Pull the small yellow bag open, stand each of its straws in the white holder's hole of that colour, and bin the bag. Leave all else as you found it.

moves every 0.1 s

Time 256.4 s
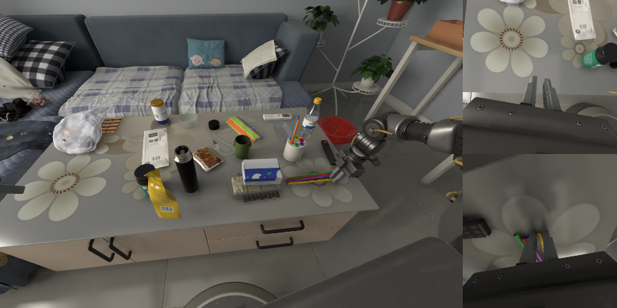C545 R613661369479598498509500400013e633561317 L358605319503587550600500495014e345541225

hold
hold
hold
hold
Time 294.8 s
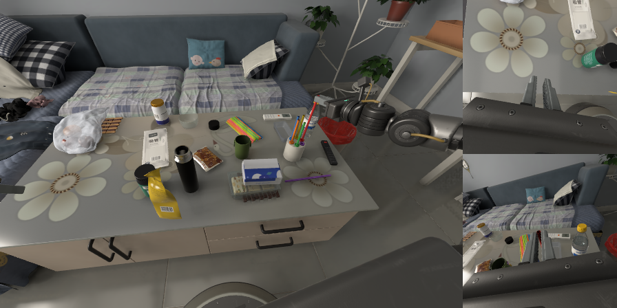C545 R582584406465520591593499536008e648553297 L358605319503587550600500495014e345541225

R500501502
R500502505499500500500
R500502506
R500502504
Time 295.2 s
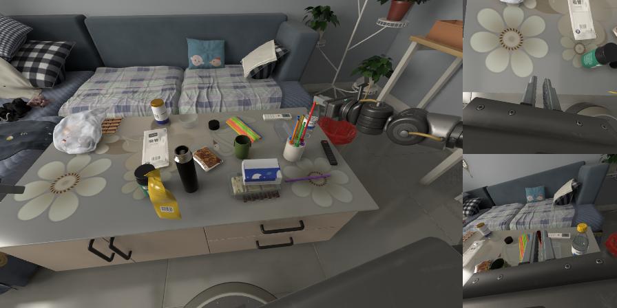C545 R582585408464521591593500536008e647553298 L358605319503587550600500495014e345541225

R500504501
R500506500
R500507500
R500506500
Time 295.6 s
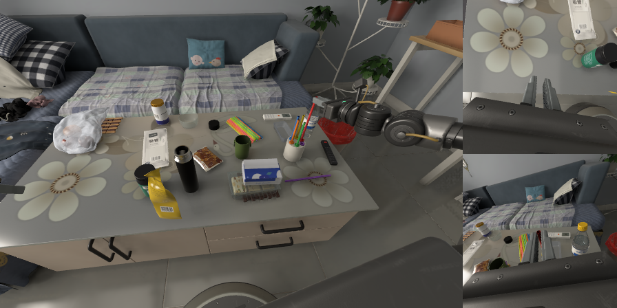C545 R582587408465521591593500536008e647553299 L358605319503587550600500495014e345541225

R500504499
R500502499
hold
hold
hold
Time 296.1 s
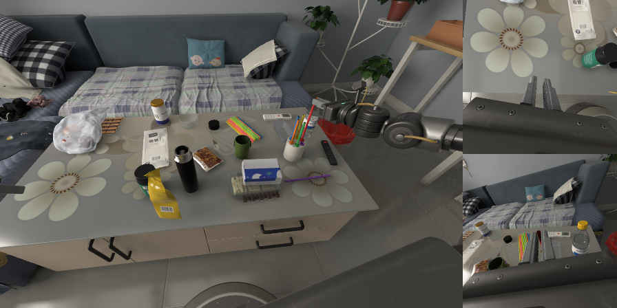C545 R582588408465521591593500536008e647553299 L358605319503587550600500495014e345541225

R500519500
R501538500
R501549500
R501545500
